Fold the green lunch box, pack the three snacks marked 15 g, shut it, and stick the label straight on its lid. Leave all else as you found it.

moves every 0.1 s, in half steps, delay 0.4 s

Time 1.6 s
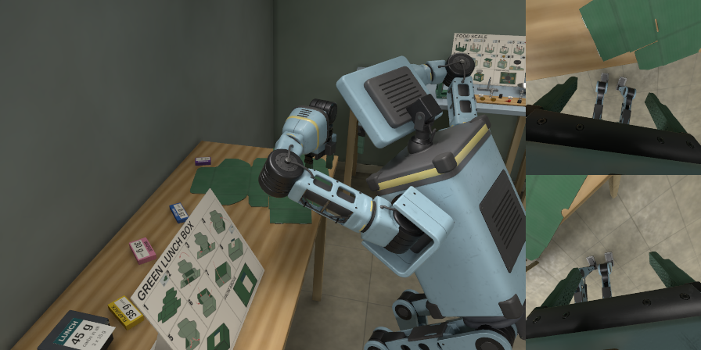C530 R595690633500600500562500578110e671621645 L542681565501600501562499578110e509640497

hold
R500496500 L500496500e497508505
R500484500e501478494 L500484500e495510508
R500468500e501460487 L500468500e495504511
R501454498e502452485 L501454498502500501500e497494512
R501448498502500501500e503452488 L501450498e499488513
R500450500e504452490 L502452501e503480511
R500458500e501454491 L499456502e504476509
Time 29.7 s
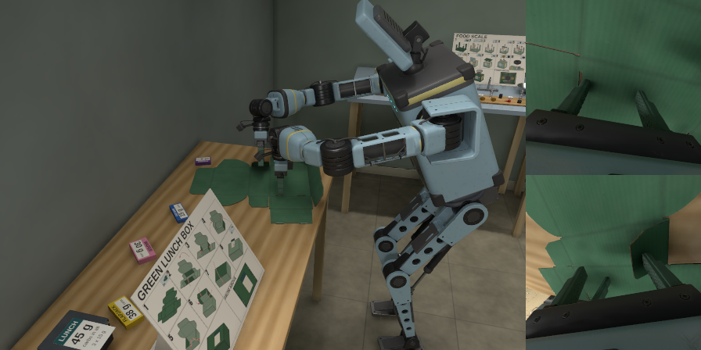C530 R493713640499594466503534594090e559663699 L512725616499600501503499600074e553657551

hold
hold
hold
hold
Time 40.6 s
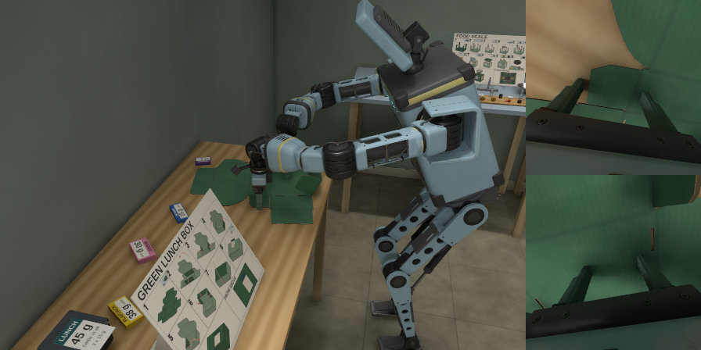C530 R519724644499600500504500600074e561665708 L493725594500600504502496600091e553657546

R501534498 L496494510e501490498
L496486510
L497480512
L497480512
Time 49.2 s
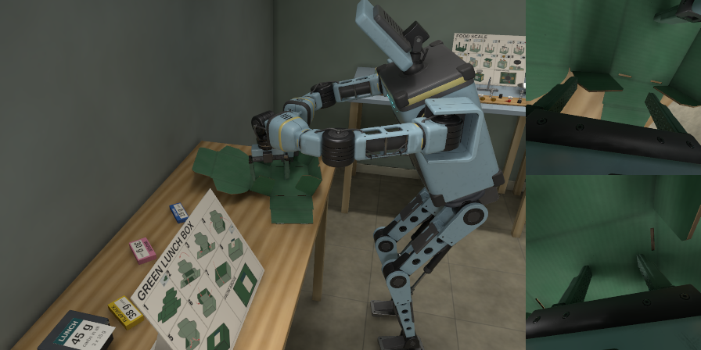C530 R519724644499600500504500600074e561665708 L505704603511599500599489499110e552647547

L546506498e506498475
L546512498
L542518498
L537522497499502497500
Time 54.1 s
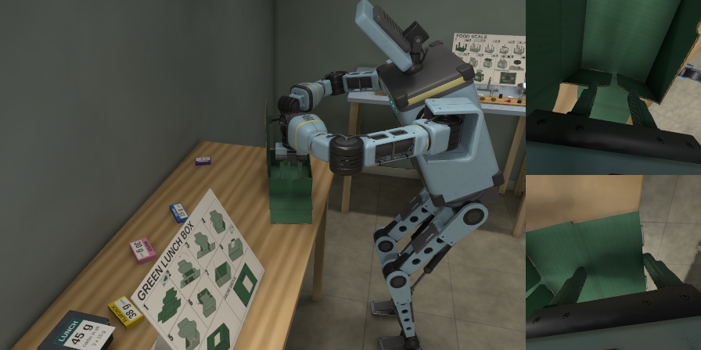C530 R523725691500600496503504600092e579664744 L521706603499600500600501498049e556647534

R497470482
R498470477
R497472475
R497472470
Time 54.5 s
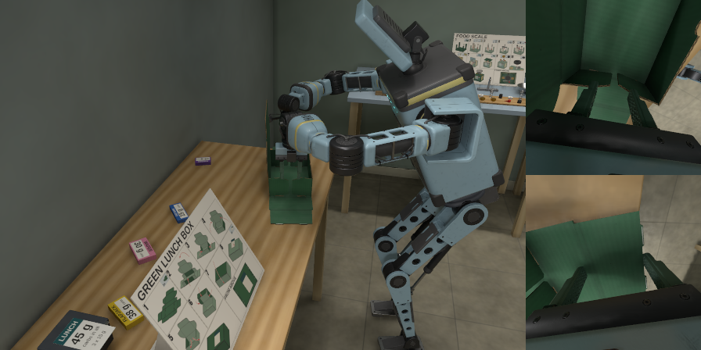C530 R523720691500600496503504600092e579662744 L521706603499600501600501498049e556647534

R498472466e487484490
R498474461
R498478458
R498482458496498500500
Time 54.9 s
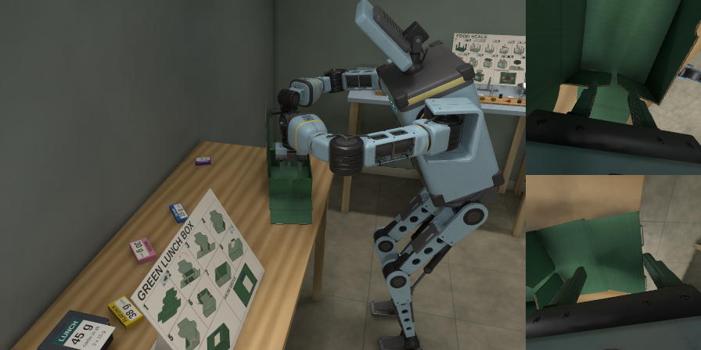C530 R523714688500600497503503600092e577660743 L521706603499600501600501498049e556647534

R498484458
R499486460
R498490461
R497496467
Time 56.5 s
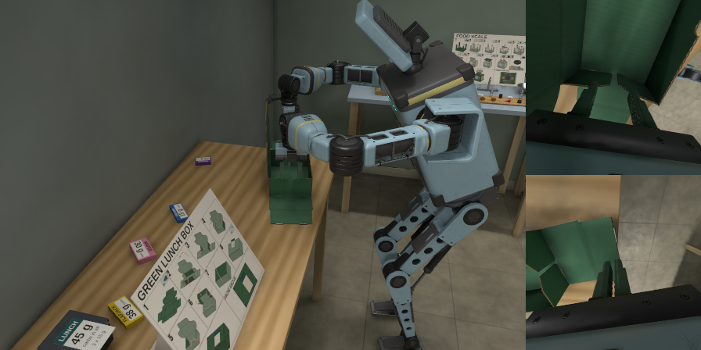C530 R523705701500600499502501600000e583655750 L521706603499600501600501498049e556647534

hold
R498502499
R498502499
R498502496
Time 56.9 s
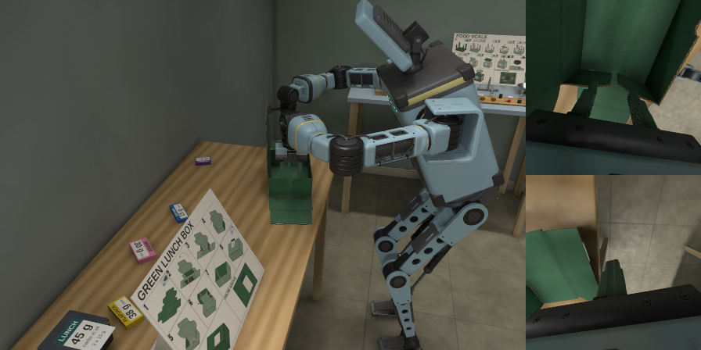C530 R523721706500600499502501600000e585661750 L521706603499600501600501498049e556647534

R498504485
R498504473
R498490468
R497474467
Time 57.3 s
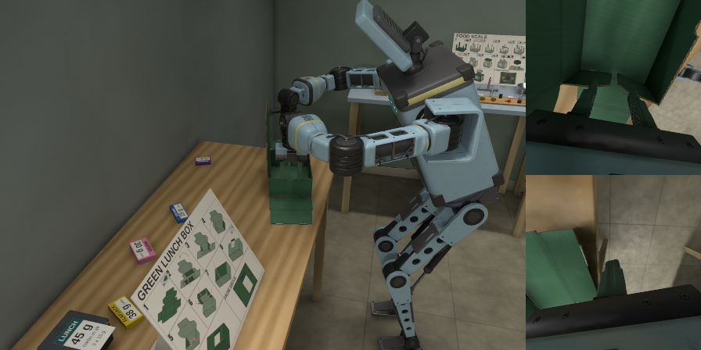C530 R523721706500600500502500600000e585661750 L521706603499600501600501498049e556647534

R498470458
R498474454e478488482
R497482451e476490478
R497490444
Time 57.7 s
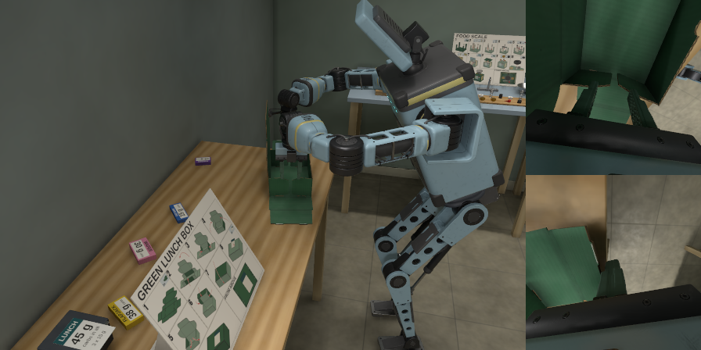C530 R523718699500600500502500600000e582661748 L521706603499600501600501498049e556647534

R497488444
R497478448500500500512
R498464454
R498454458500498500525
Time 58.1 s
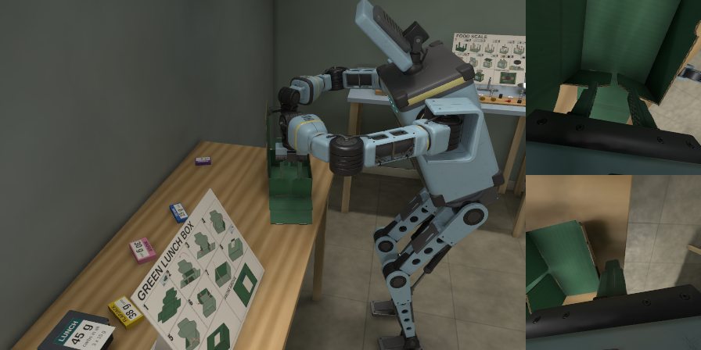C530 R523715690500600500502500600000e577659743 L521706603499600501600501498049e556647534

R498454458
R498460458500500500540
R498472458500500500540
R498482461498500499540
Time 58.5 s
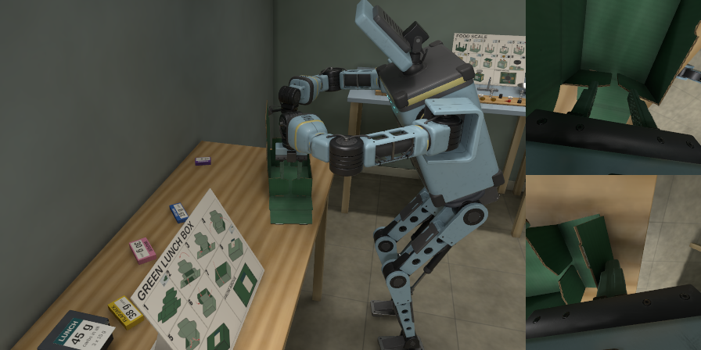C530 R523706679500600500502500600000e572657738 L521706603499600501600501498049e556647534

R499494460498500499529e484492473
R496500460500500500521
R496506460
R497508463
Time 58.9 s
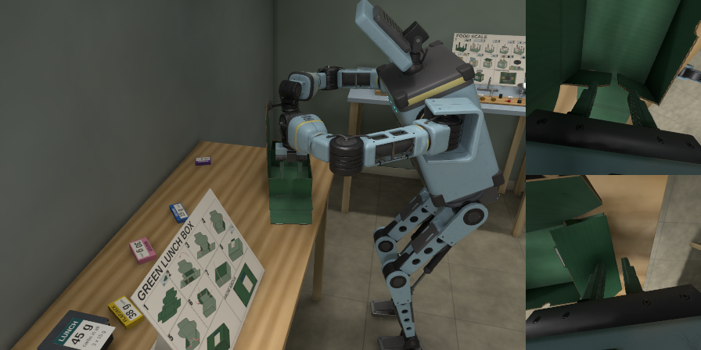C530 R523700671500600500502500600048e568655732 L521706603499600501600501498049e556647534

R498508477
hold
hold
hold
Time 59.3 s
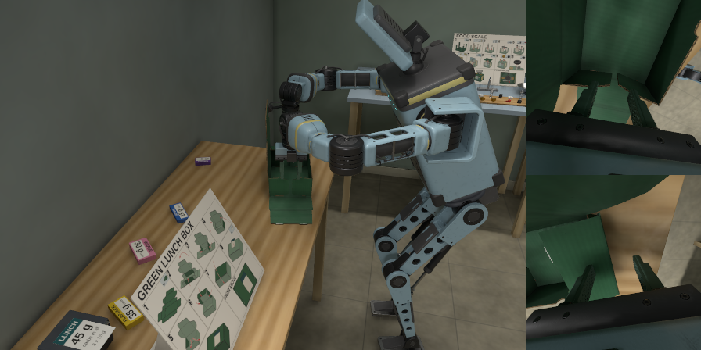C530 R522700663499600500502500600062e565654726 L521706603499600501600501498049e556647534

R498508485
R497512470
R497516467
R497518475501500498503
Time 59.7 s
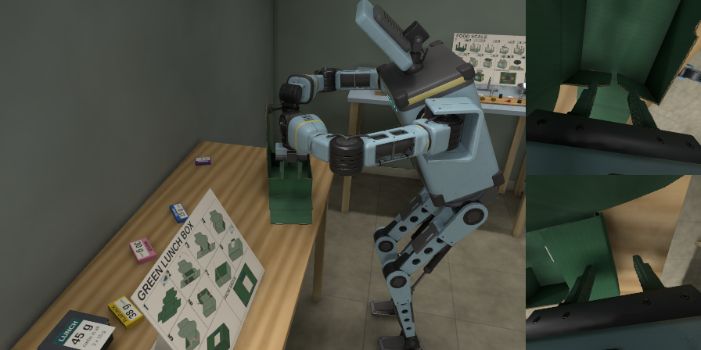C530 R522701662499600500502500600062e565655725 L521706603499600501600501498049e556647534

R497524482
R497530489500500500495
R498534496
R498532503500500500493
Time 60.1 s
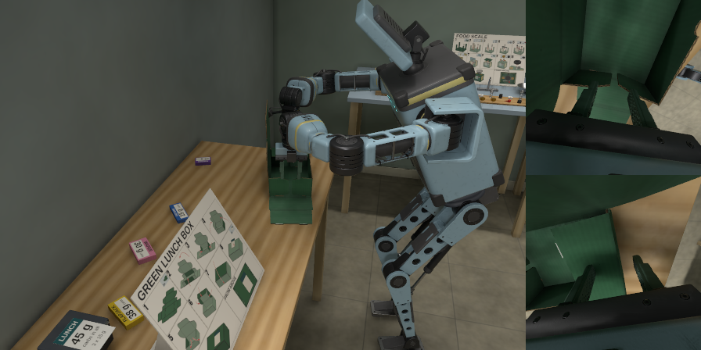C530 R522704656500600500502500600064e563656721 L521706603499600501600501498049e556647534

R497530508
R498528511500500500489
R498526511
R498522511501500498490
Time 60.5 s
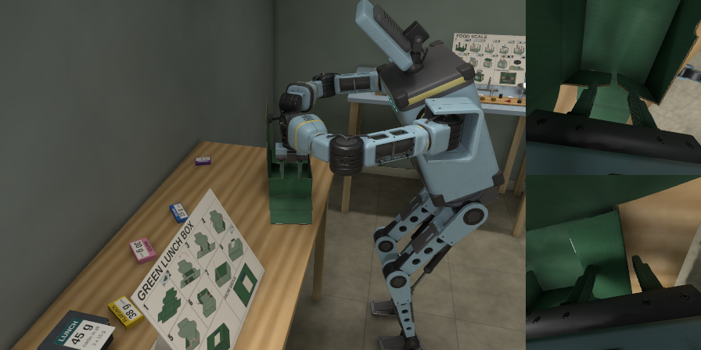C530 R522709656500600500502500600052e563659720 L521706603499600501600501498049e556647534

R497518512
R494514513501500503490
R493514512500500514500e508498521
R490512513502500527500
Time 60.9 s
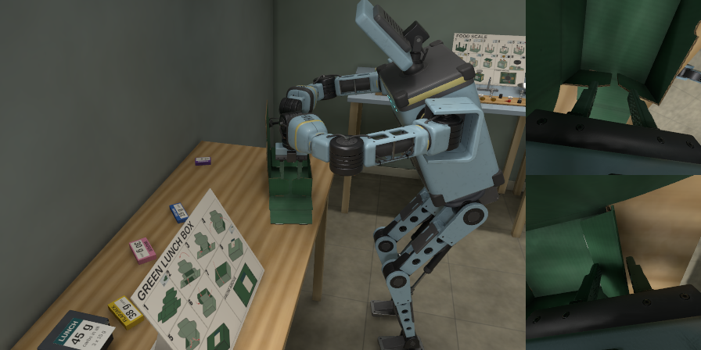C530 R523714658500600500502500600032e564662721 L521706603499600501600501498049e556647534

R485514512502500534500
R485514512502502534500
R486514510502502534500
R486512510503500533493
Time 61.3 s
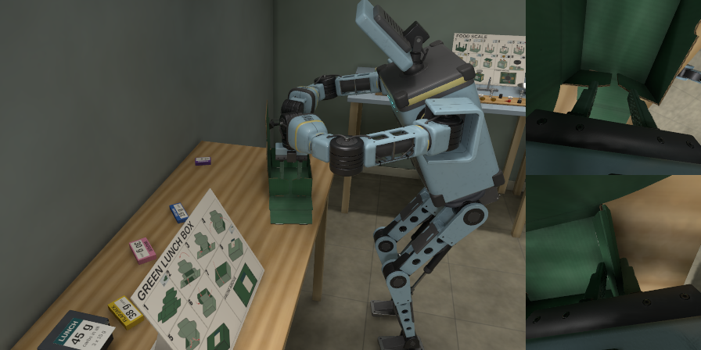C530 R522716659487599499502501600023e566662725 L521706603499600501600501498049e556647534

R490516513503500521500
R492518516502502508500
R495518516
R495516516
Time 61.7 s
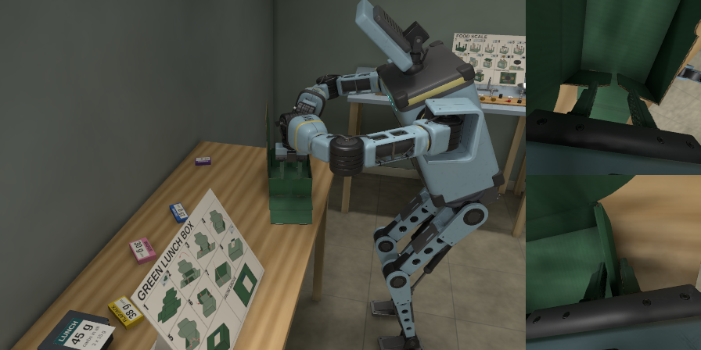C530 R520718659466594499501501600017e569664730 L521706603499600501600501498049e556647534

R496516514
R496520514
R496526514
R496526514
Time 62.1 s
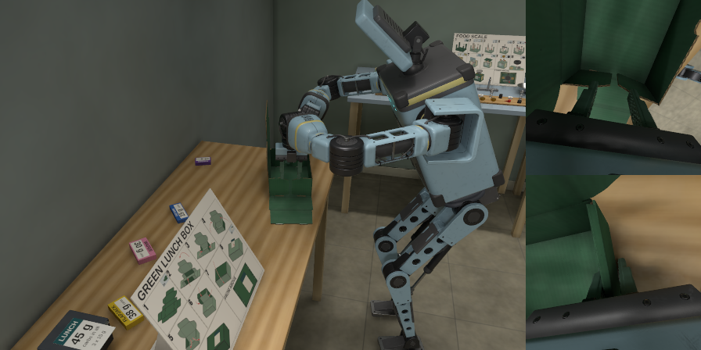C530 R520720661462593499501502600018e570665731 L521706603499600501600501498049e556647534

R496528514
R496532514
R496532514
hold
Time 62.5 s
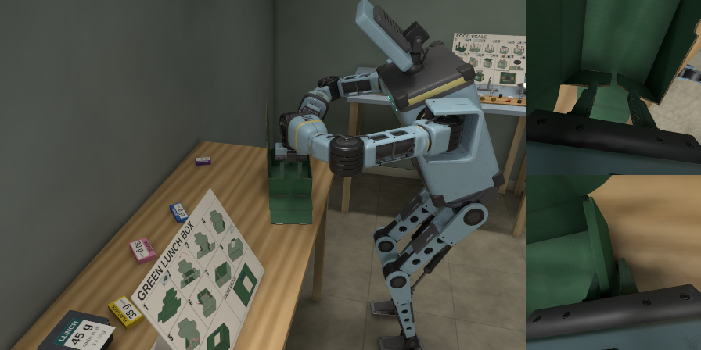C530 R520721661462593500502501600018e571666731 L521706603499600501600501498049e556647534

hold
R493522503501500503483e500502500
R494518494 L501522494498494496500
R494518491 L502500489498470496500
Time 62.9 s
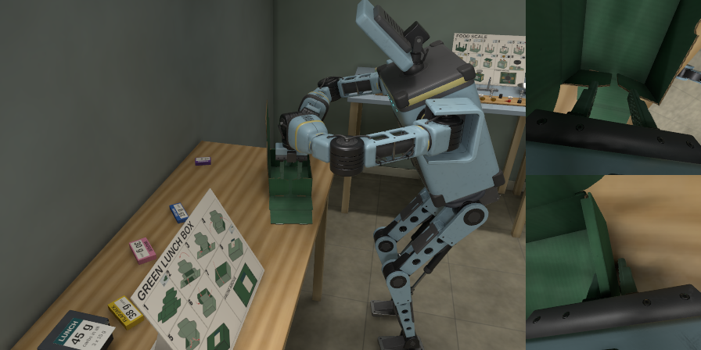C530 R520722661463593500502501600017e570667731 L521706603499600501600501498049e556647534

L500476481500444496540
L496462472502430497539
L495462462501428498500
L494478449501428498500e518484459
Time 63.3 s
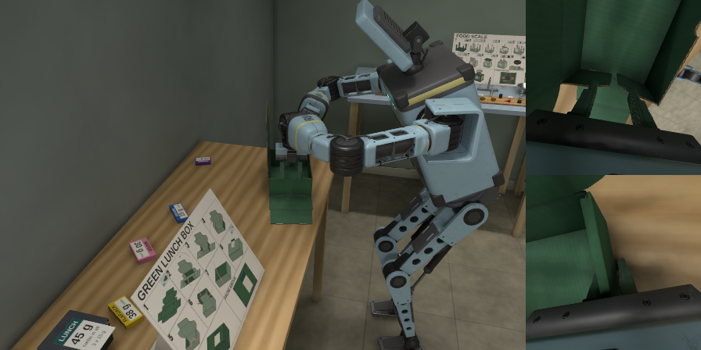C530 R520722660464593499501501600016e570666731 L522705603500600500600500507051e556647533

L495492440502428497500e525490452
L493506435502426497500e529500450
L493516435502426497500
L497528437502428497500
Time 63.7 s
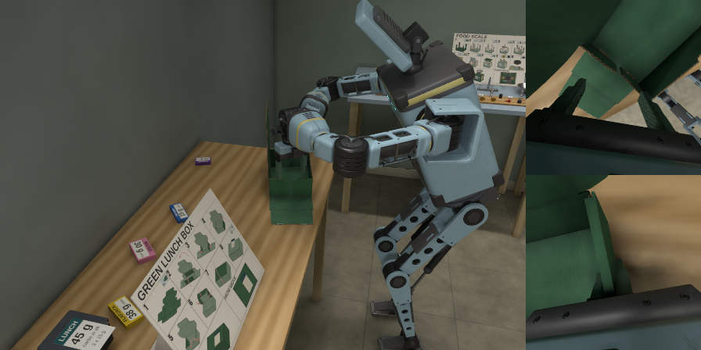C530 R520722660464593500502500600009e569666730 L521698594500600502583499556090e559644526

L496534441501430498500
L497548448501434498500
L497562456501442498500
L498580466501464498500e515526483
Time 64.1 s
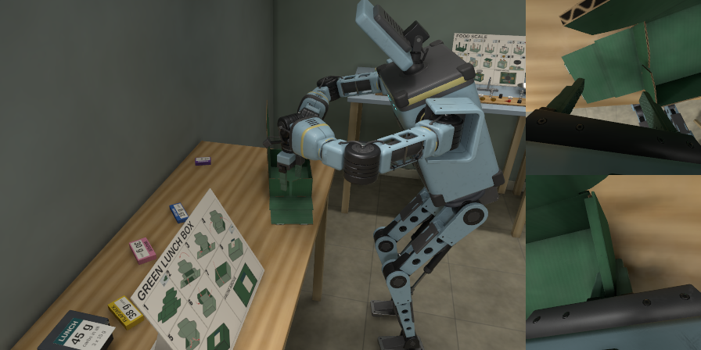C530 R520722660464593501502500600009e569666729 L520701580501600504541496591090e565645516

L498588477
L497578489
L497556493
L498530499
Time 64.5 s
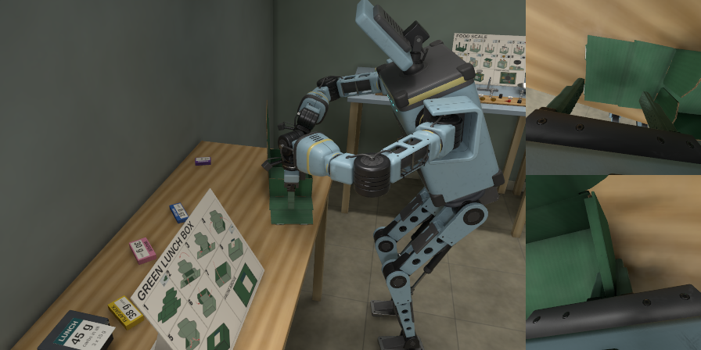C530 R520722660464593501502500600009e569666729 L520716570500600506501494600090e570651510

L498512499
hold
hold
L496508510
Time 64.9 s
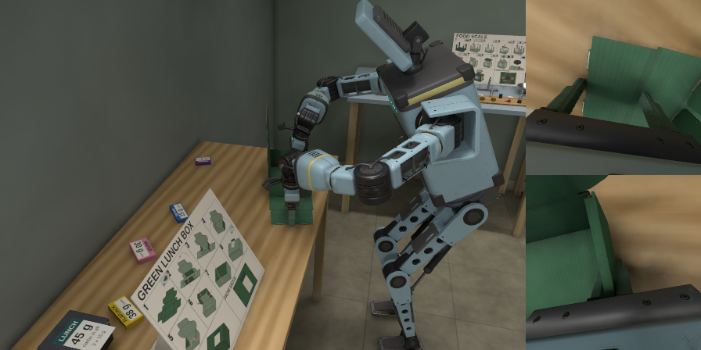C530 R520722660464593501502500600009e569666729 L520724569500600505502495600090e571656510

L495506516
L496506518
L497504517
L496498514
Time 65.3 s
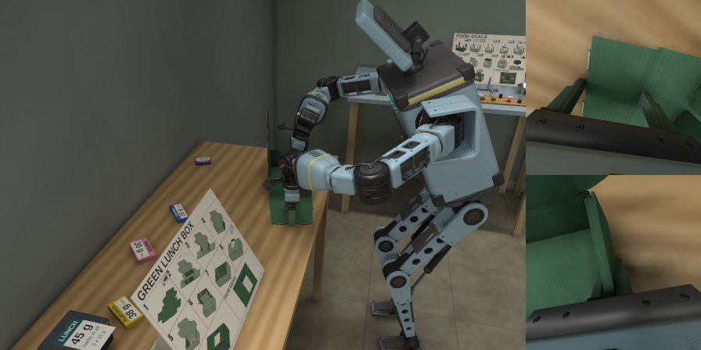C530 R520722660464593501502500600009e569666729 L520725569500600504501496600090e571656510

L496492514
L496484514
L498476515
L498472518
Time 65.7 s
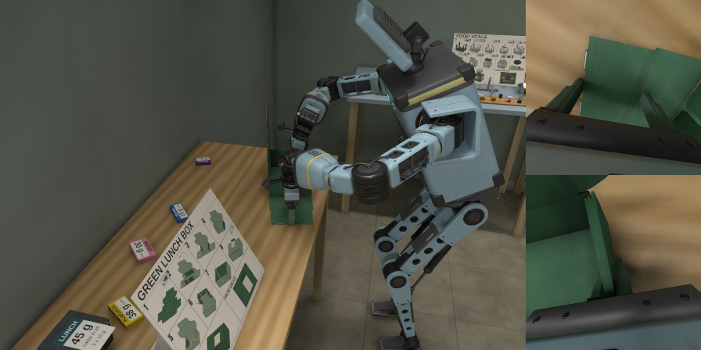C530 R520722660464593501503500600009e569666729 L520725570500600504501496600091e570656511

L499470521
L500470523
L499470528
L500470531
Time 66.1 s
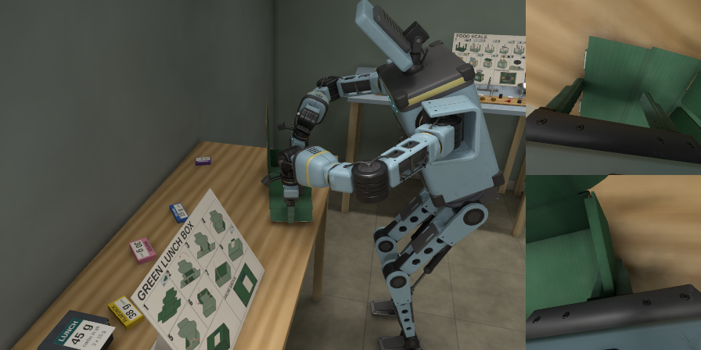C530 R520722660464593501503500600009e569666729 L519720570500600504501496600091e570654511

L499470535e487482513
L501474540
L500478542
L500482545
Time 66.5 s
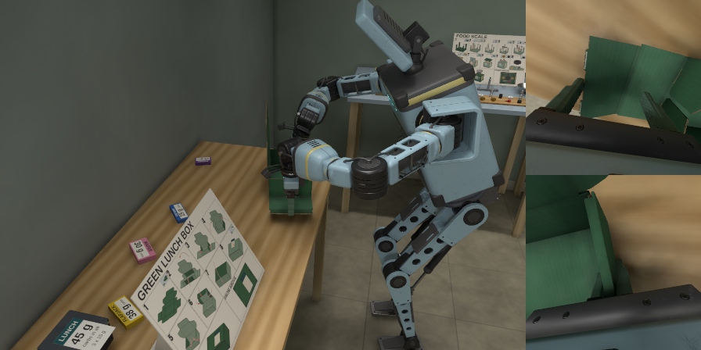C530 R520722660464593501503500600009e569666729 L519714573500600503501497600091e568652512

L499488547
L499494547
L499498544
L500504538
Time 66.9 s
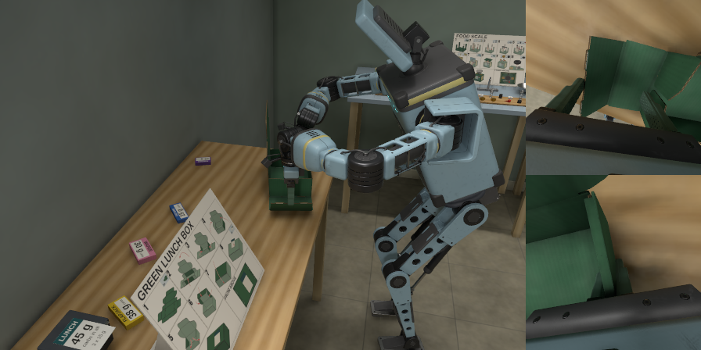C530 R520722660464593501503500600009e569666729 L520707580500600503501497600091e565648516

L499504525504502500460
L498496485503502499460
L498488442501502498460
L497484414500500500500
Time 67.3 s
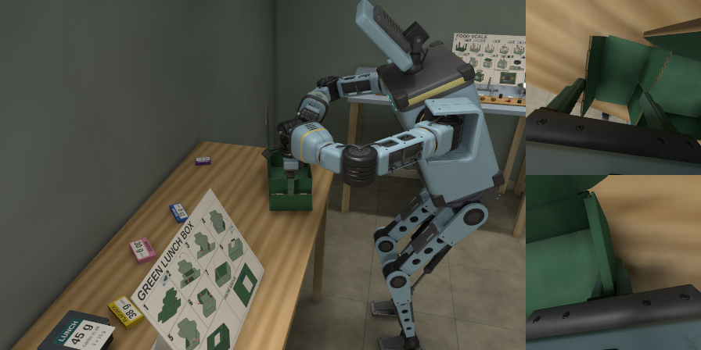C530 R520722660464593501503500600009e569666729 L520705587500600504501496600090e562648521

L496490404496500500500e543486442
L496504401494500499460e542490448
L495520405494500499460e540500454
L497552425496500500460e534518464
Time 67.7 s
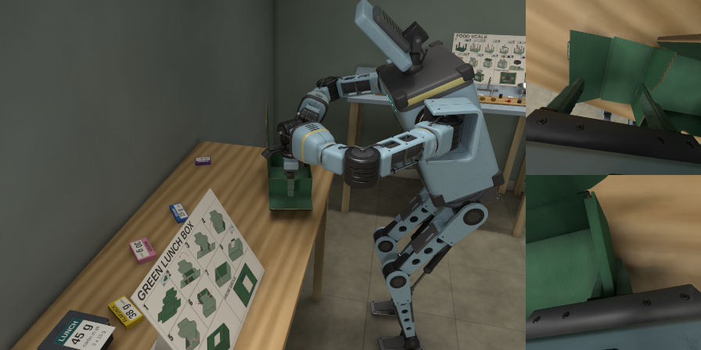C530 R520722660464593501503500600009e569666729 L520702575500600504502496600071e566647514

L496576450498500499465e522526480
L497584475e509530494
L496570491e502526501
L498544499
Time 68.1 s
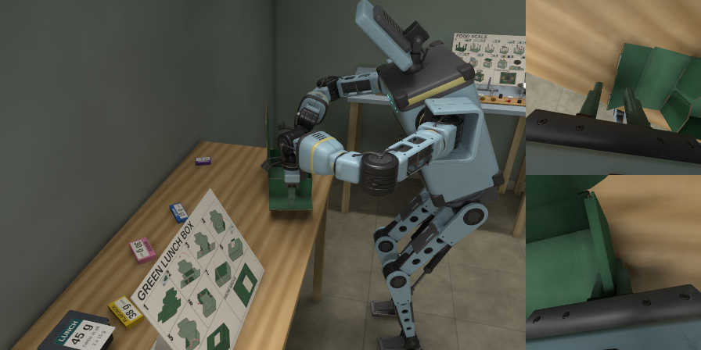C530 R520722660464593501503500600009e569666729 L519707558500600501502499600021e575647505

hold
hold
hold
hold
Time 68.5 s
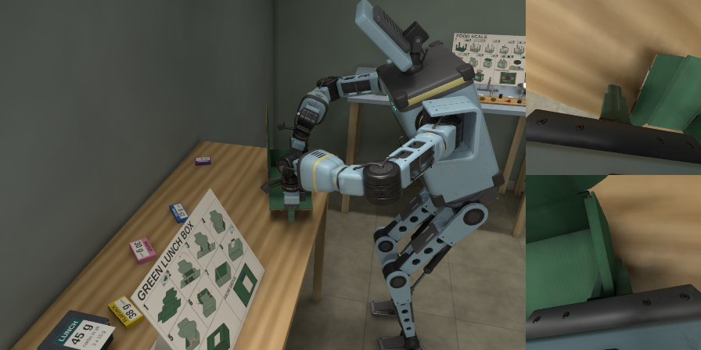C530 R520722660464593501503500600009e569666729 L519721555501600500502500600000e576653504

hold
L499500502
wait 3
L499504513
L500502531499500502500
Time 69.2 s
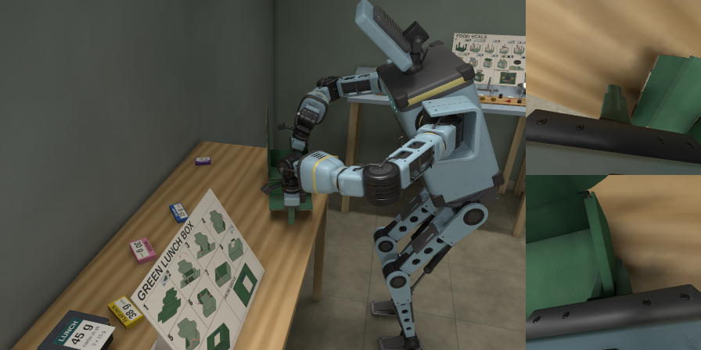C530 R520722660464593501503500600009e569666729 L519721555501600500502500600000e576653504

L499490535
L498476534
L498472537
L499476539
L499484547
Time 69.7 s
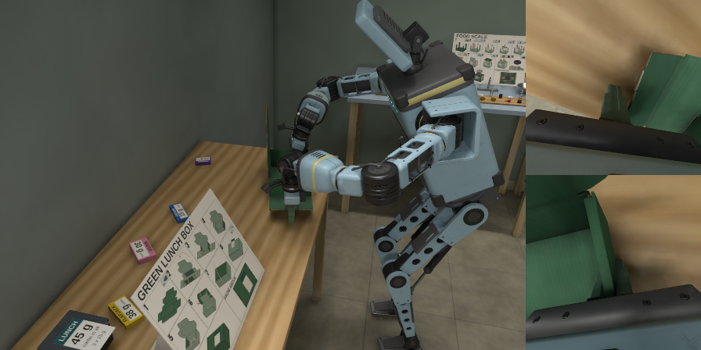C530 R520722660464593501503500600009e569666729 L520721559500600500502500600000e574653506

L498490556
L497488557e476494532
L499480551500500500512e477486530
L499466544
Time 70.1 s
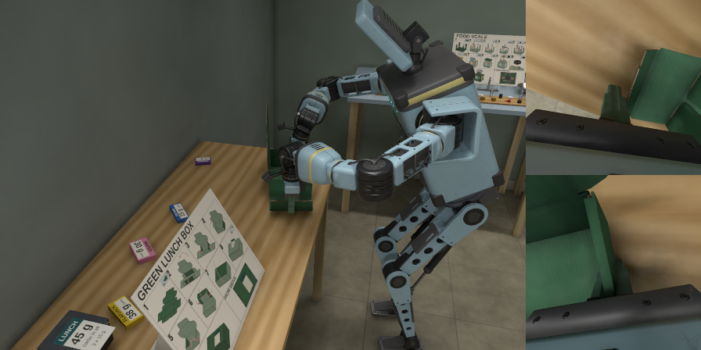C530 R520722660464593501503500600009e569666729 L520715567500600500502500600000e570651510

L498456541500500500522
L498454541
L498460541500500500517
L498472541
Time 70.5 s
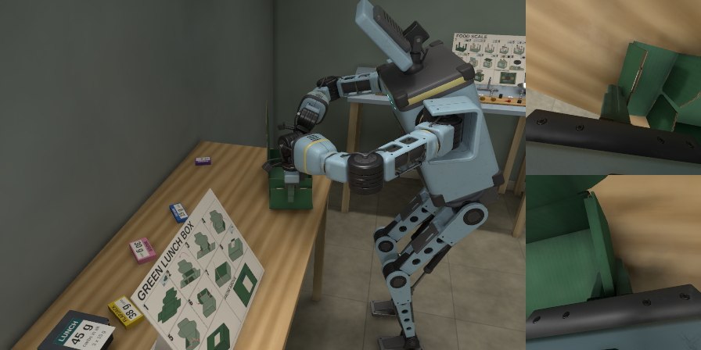C530 R520722660464593501503500600009e569666729 L520711578500600500502500600010e565649517

L498480541501500498516
L497492538
L497500538500500500507
L497506538
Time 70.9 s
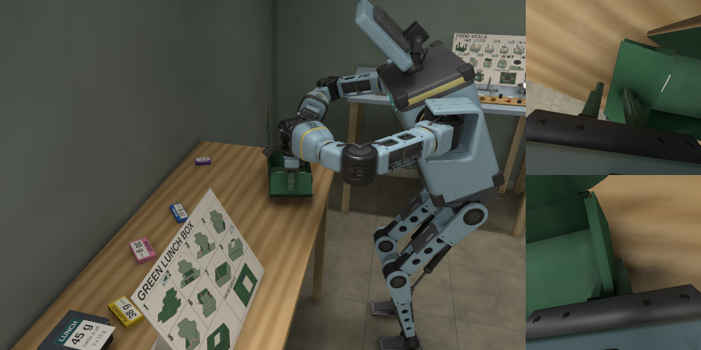C530 R520722660464593501503500600009e569666729 L520701588500600500502500600041e561646522

L498508537e488496528
L497506524
hold
hold
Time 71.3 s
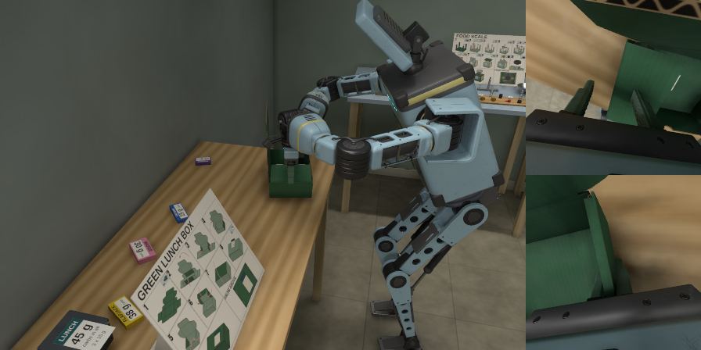C530 R520722660464593501503500600009e569666729 L520700596500600500502500600061e558646529

hold
L498508515
L498514529
L499518532
